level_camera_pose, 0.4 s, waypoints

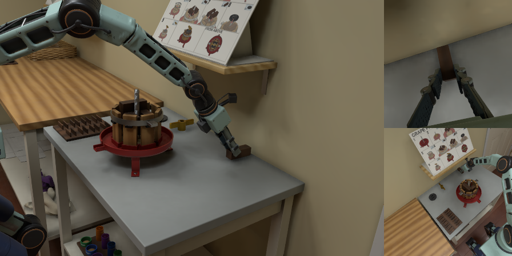R 155 507 1113, 49 82 31, 54 0 -84, 29. Base. Camera 550, 2 37 93, 100 -5 0
R539627528549582531554500416029 B500500500

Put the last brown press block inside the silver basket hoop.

R516600521551579534555501417018
